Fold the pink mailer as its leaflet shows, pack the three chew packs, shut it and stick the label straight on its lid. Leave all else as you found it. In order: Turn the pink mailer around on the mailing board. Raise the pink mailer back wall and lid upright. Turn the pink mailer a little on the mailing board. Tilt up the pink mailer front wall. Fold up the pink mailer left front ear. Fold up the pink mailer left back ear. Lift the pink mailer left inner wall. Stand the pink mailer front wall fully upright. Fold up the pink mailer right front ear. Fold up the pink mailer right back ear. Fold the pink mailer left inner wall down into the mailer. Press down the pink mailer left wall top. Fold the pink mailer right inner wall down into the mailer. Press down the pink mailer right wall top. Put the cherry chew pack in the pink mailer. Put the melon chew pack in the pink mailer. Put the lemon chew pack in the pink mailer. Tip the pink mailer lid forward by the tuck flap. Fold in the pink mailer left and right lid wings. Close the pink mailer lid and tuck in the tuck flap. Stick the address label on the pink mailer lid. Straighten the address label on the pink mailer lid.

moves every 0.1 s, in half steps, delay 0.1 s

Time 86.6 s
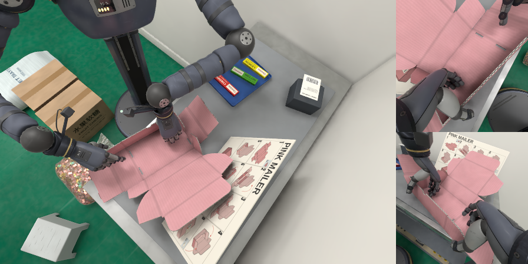C570 R434678288529592525585487449047t515504624i515589624m506543575r490540566l479539560e333639330 L477685316487591539464459584065t515499624i520420625m504417625r488417622l472415609e539623367

R547496466
R558498472t499500500
R563500487t499501500
R564502502t500502500
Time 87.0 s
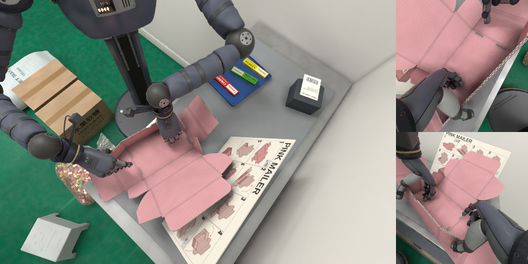C570 R445677282529592525585487449048t513503623i515589624m506543575r490540566l479539560e345645324 L477685316487591539464459584065t515499624i520420625m504417625r488417622l472415609e539623367

R561502518
R558504532
R548506543t503502500
R537506550
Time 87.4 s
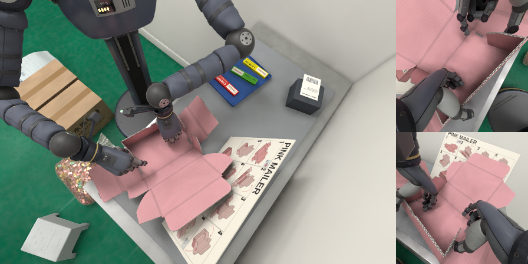C570 R457678287529592525585488449047t512504623i515589624m506543575r490540566l479539560e353650323 L477685316487591539464459584065t515499624i520420625m504417625r488417622l472415609e539623367

R512504519
R478502460
R451496415t502499499
R436490404t502498500
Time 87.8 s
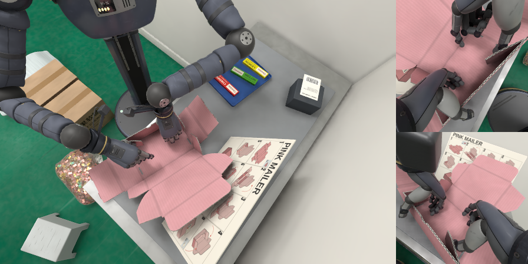C570 R457678286529592525585487449045t514506623i515589624m506543575r490540566l479539560e352648322 L477685317487591539465459584065t515499624i520420625m504416625r488417622l472415609e539623367

R431488406t501498500
R426490413
R446500417500504503500
R484516418497508505500
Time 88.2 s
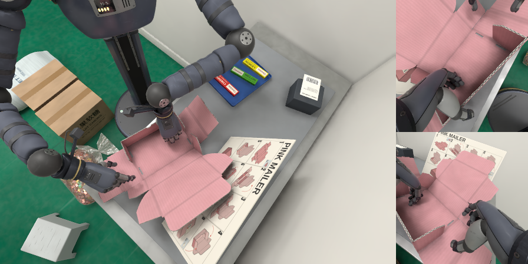C570 R442675267529592525585487448047t515504623i515589624m506543575r490540566l479539560e348642318 L477685316487591539464459584065t515499624i520420625m504416625r488417622l472415609e539623367

R518528420494510508500
R536532426492512509500
R535524461494514511500
R524510521495514510500
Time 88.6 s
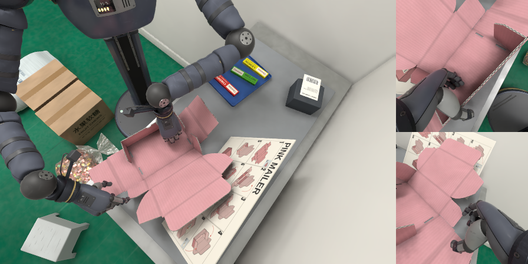C570 R445681252525595519581490442047t515504623i515589624m506543575r490540566l479539560e359643312 L477685316487591539465459584065t515499624i520420625m504417625r488417622l472415609e539623367

R508498560494512505500
R488494564496506504500
R480494555496494501500
R484496549494482500500
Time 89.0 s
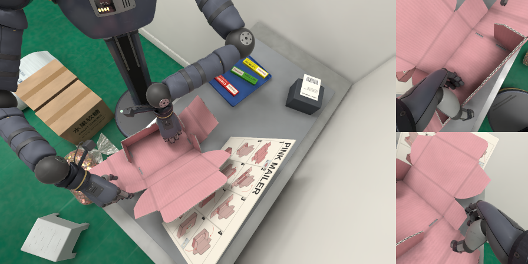C570 R444680262523596514578491437048t515504623i514591624m506543575r490540566l479539560e350643318 L477685316487591539464459584065t515499624i520420625m504416625r488417622l472415609e539623367

R496500546492472499500
R507500542490466498500
R519502537490466498500i502499500
R529502530489466499500
